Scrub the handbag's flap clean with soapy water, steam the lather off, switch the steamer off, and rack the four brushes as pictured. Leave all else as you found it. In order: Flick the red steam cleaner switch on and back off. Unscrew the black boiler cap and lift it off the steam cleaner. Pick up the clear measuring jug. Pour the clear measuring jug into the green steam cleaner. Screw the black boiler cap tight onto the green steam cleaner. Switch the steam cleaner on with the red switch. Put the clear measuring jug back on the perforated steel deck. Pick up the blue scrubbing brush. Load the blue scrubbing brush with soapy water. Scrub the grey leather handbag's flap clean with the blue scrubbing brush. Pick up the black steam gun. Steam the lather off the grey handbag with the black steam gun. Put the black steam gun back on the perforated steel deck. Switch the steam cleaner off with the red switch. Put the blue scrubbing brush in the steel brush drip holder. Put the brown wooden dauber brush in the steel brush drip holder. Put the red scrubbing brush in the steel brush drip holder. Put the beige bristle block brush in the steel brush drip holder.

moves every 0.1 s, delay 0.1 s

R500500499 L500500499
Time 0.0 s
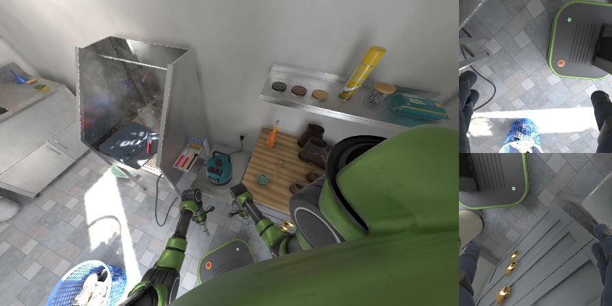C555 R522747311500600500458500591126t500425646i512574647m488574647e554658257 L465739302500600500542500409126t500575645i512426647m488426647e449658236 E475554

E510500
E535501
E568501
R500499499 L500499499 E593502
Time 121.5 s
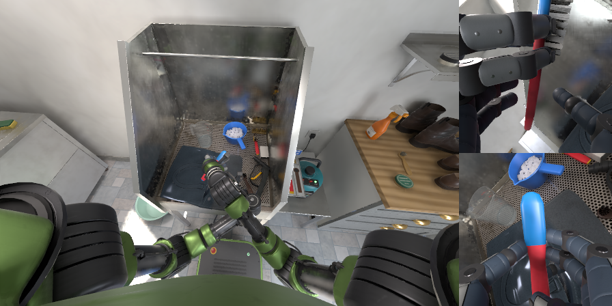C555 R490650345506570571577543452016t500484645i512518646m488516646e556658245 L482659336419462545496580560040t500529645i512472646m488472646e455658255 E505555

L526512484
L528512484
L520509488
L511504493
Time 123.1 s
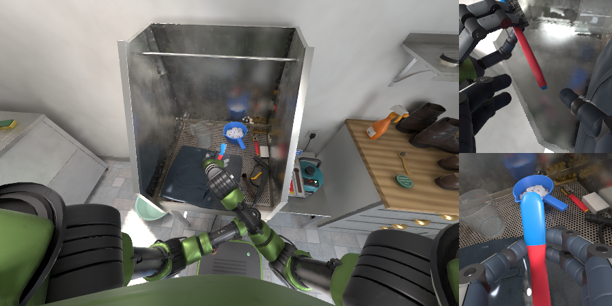C555 R493654358524553581596500471016t500484645i512518646m488516646e551658250 L489674334444465575475594525055t500537645i512464646m488464646e447659251 E505555

R509509529507484463500t500527486i500475488m500478489 L480512511470513524500
R510509529507483463500 L477509511471514524500
R510509529506483463500m500478490 L474508511471514524500
R510509529505483463500 L472509510471515524500
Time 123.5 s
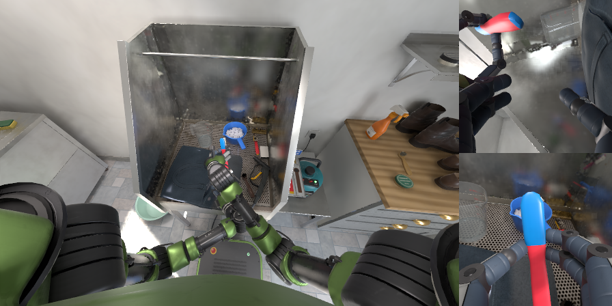C555 R496657368528534590591460487016t500484645i512518646m488515646e550657253 L482679338464481591451587499055t500537645i512464646m488464646e436657244 E505555

R510508529505482463500 L471511509471515524500
R510508529504482464500 L470513507470516523500
R510507529504482464500 L468514505470517521500
R509506530503482464500 L466512504470517520500
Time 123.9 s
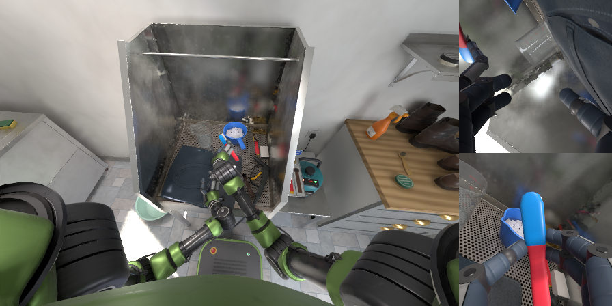C555 R500660380519517597564423502016t500484645i512518646m488515646e549657257 L472684342485511598426565482055t500537645i512464646m488464646e429655234 E505555

R508505530502482463500 L465510503470518519500
R507504531501481463500 L464507504470518520500
R507504530500481463500 L465505506470519520500
R507503530500481464500 L468503510470519519500
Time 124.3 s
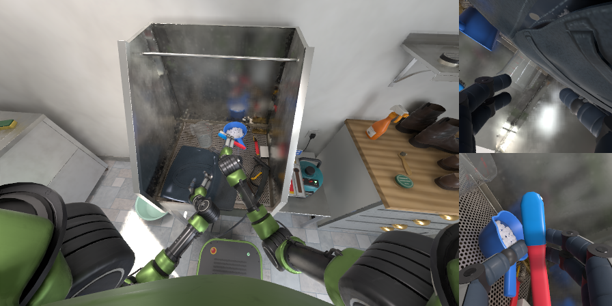C555 R502661391503511599525404510016t500484645i512518646m488515646e547655263 L460688344499542591410539481055t500537645i512464646m488464646e432652223 E505555

R506503530499481464500 L471501514469519519500
R506502530498481464500 L474500518469520518500
R506501530497481464500 L476501519469520518500
R506500529497480464500 L477502520470521517500
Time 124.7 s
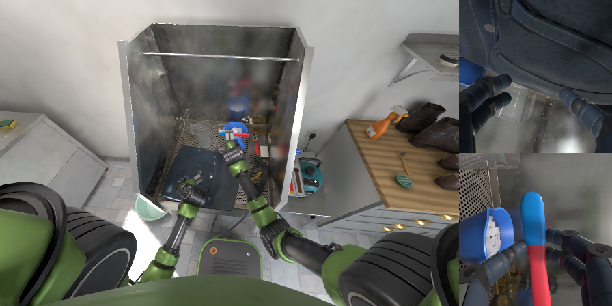C555 R503663401486515598481403512016t500484645i512518646m488515646e545653272 L451689349506572570401515493055t500537645i512464646m488464646e443655228 E505555

R507499528496480465500 L478505519469521517500
R507499527495479465500 L478507518469522516500
R508498526494479465500 L482507514474518513500
R508498526493478466500 L489504508484512508500
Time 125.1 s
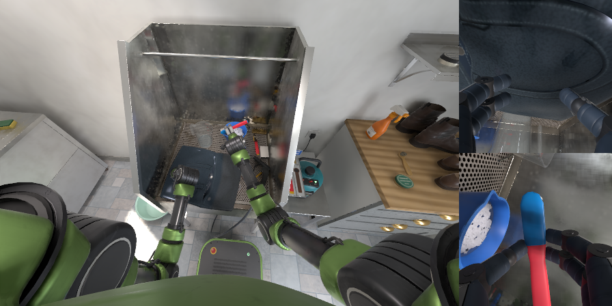C555 R505663410472528592442419507016t500484645i512518646m488515646e543648281 L444692355504592540401498515055t500537645i512464646m488464646e449658245 E505555

R509497525492478466500
R508497524492478466500
R509497522491478467500
R509499521491478467500
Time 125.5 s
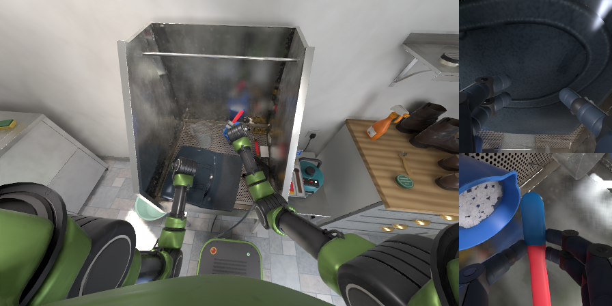C555 R508663418465546582417444497016t500484645i512518646m488515646e541641293 L442692355503594534402496520055t500537645i512464646m488464646e449659248 E505555

R510501521490478468500t500526487i500474488
R510504520489477468500
R510507518489477468500
R510511516488477468500
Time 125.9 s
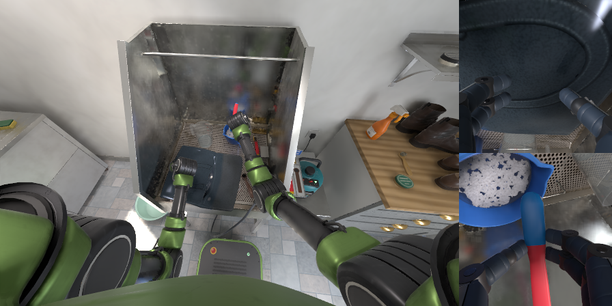C555 R511665425468571563405479475016t500484645i512518646m488515646e539632304 L442693355503594534402496520055t500537645i512464646m488464646e449659248 E505555

R509516511490480473500
R506521506494487483500
R504525502497494492500
R502527499
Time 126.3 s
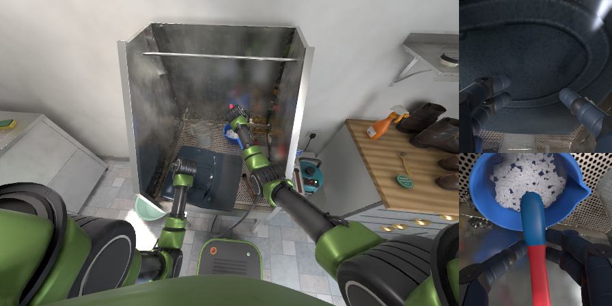C555 R513672428476583551409499460016t500484645i512518646m488515646e537625310 L442693355503594534402496520055t500537645i512464646m488464646e449658248 E505555

R501527499
R500528498
R500528499
R500528499
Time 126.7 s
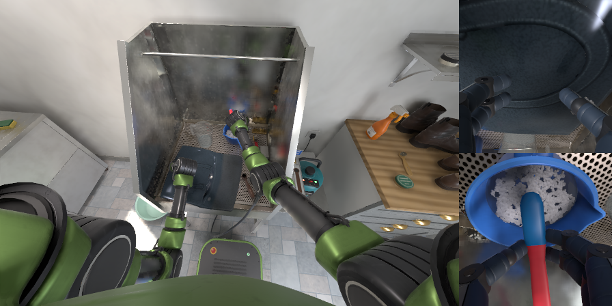C555 R513682428477583551409499459016t500484645i512518646m488515646e537624311 L442692355503594534402496520055t500537645i512464646m488464646e449659248 E505555

R500523498
R501513498
R501505498
hold
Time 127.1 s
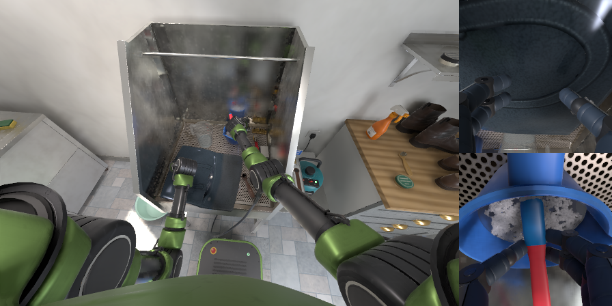C555 R513688428477583551409499459016t500484645i512518646m488515646e536622312 L442693355503594534402496520055t500537645i512464646m488464646e449659248 E505555

hold
hold
hold
hold
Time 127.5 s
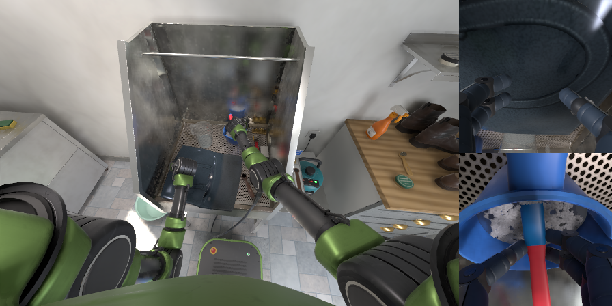C555 R513688428477583551409499459016t500484645i512518646m488515646e536622312 L442692355503594534402496520055t500537645i512464646m488464646e449659248 E505555

L501499499
hold
L502499499
hold
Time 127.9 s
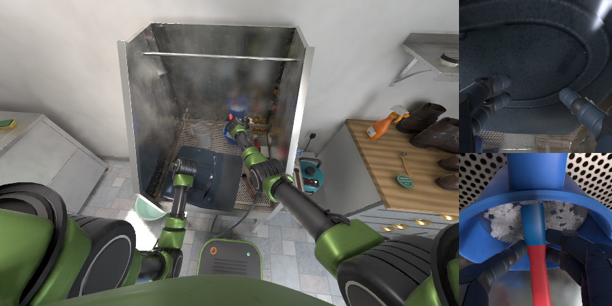C555 R513688428477583551409499459016t500484645i512518646m488515646e536622312 L443692355503594534402496520055t500537645i512464646m488464646e449659248 E505555

L501500499
hold
hold
hold
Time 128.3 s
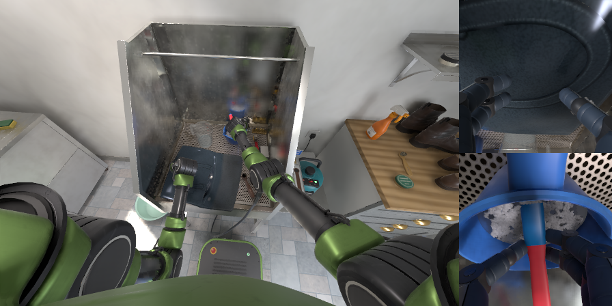C555 R513688428477583551409499459016t500484645i512518646m488515646e536622312 L443693355503594534402496520055t500537645i512464646m488464646e449659248 E505555

R501496499
R502484498
R502470498
R501460498
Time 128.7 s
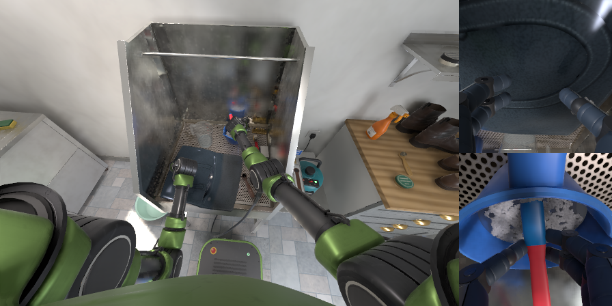C555 R514684428477583551409499460016t500484645i512518646m488515646e537623311 L443693355503594534402496520055t500537645i512464646m488464646e449658248 E505555

R500456499501500501500
R500459497502504505500
R499464496504509511500
R499472494506515518500
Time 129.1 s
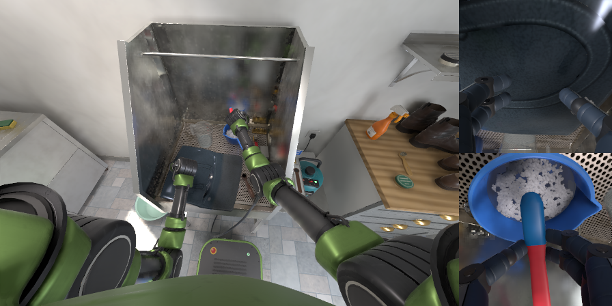C555 R513671428475581554407496463016t500484645i512518646m488515646e538626309 L443693355503594534402496520055t500537645i512464646m488464646e449659248 E505555

R498480493507519523500
R498486492508522527500
R498490491508524528500t500525488i500474487
R498494490507524529500
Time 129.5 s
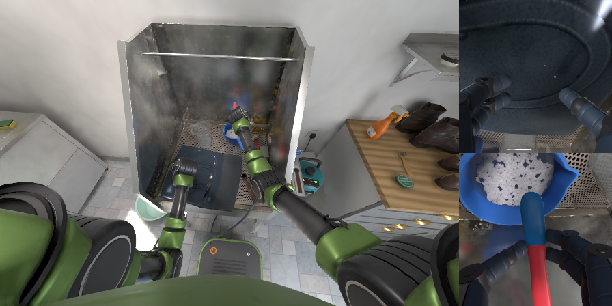C555 R512665427469569565405475481016t500484645i512518646m488515646e539632304 L443693355503594534402496520055t500537645i512464646m488464646e449659248 E505555

R497498489506525529500
R497502488506525529500
R497504487505525529500
R498506485504525529500
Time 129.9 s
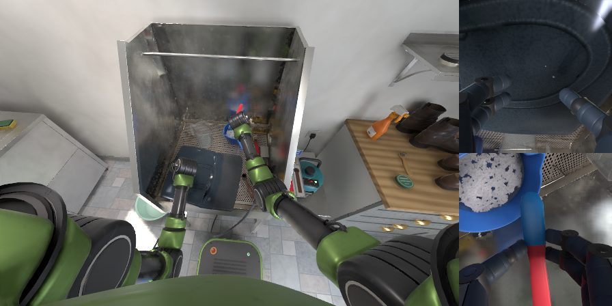C555 R511665423470551580419442507016t500484645i512518646m488515646e541637298 L443693355503594534402496520055t500537645i512464646m488464646e449659248 E505555

R498507484503525529500
R499508482503526528500t500520492i500478490m500483493
R499508480502526528500t500517494i500480491m500485494
R499508478501526528500
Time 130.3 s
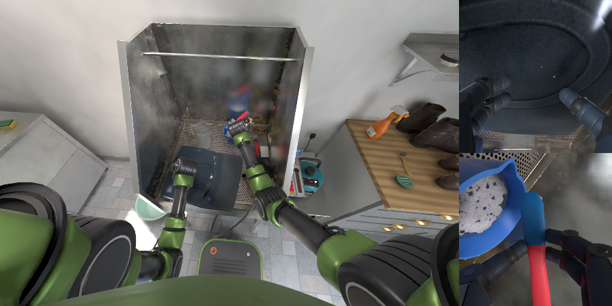C555 R511667419479541589443421523016t500483645i512517646m488515646e541642291 L443693355503594534402496520055t500537645i512464646m488464646e449659248 E505555

R498507478500526528500m500486494
R498507477498527528500t500519492
R499507476497527528500t500521491m500486494
R499507475495527527500t500524489i500479491m500484493
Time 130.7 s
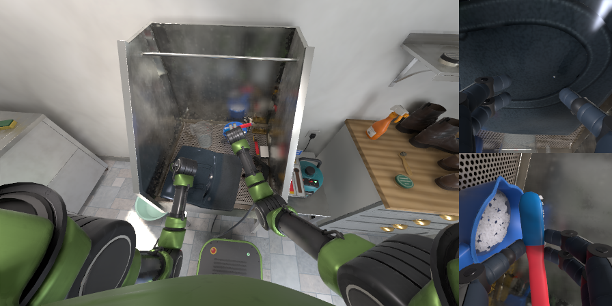C555 R510670411497537593485408536016t500482646i512516645m488514645e541645286 L443693355503594534402496520055t500537645i512464646m488464646e449659248 E505555

R499506475494527527500t500527487i500477489m500481492
R499505475493527526500t500528486i500476489m500480491
R499506475492527526500
R499507475490526526500
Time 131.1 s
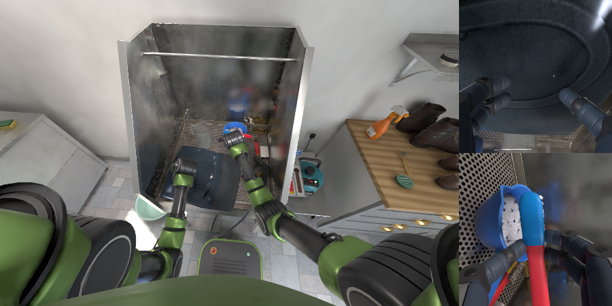C555 R510672403513545588525412541016t500483646i512516645m488514645e541647283 L443693355503594534402496520055t500537645i512464646m488464646e449659248 E505555

R499508475490526526500
R499510476489526526500
R498513476489527525500
R498514476488527525500
